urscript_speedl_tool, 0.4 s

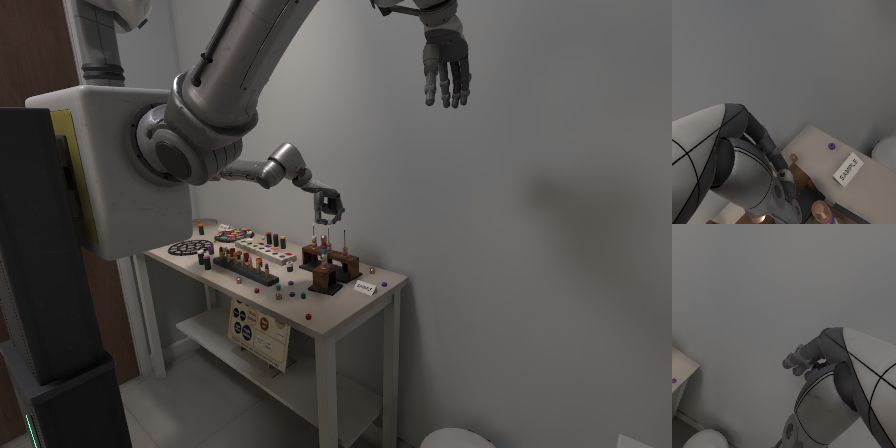R 211 -39 765, 0 100 0, 62 0 78, 104, tips 9 -10 133, 25 112 135, 7 113 135, -11 113 131. L -27 295 1046, 8 98 -16, -88 0 -47, 3, tips 18 -37 122, 18 -65 124, 7 -48 72, -11 -45 64. Base. Camera 1298, -1 27 96, 100 2 0

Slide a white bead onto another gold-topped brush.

speedl(in_tool([0.000, 0.000, 0.000, 0.00, 0.00, 0.00]), a=5) # right
rq_move(0) # right
set_thumb([0.000, 0.000, 0.000]) # right
set_index([0.000, 0.000, 0.000]) # right
set_middle([0.000, 0.000, 0.000]) # right
set_ring([0.000, 0.000, 0.000]) # right
speedl(in_tool([-0.188, -0.084, 0.008, 0.03, 0.00, -0.13]), a=5) # left
rq_move(254) # left
set_thumb([0.000, 0.000, 0.000]) # left
set_index([0.000, 0.000, 0.000]) # left
set_middle([0.000, 0.000, 0.000]) # left
set_ring([0.000, 0.000, 0.000]) # left
set_base([0.000, 0.000, 0.000])
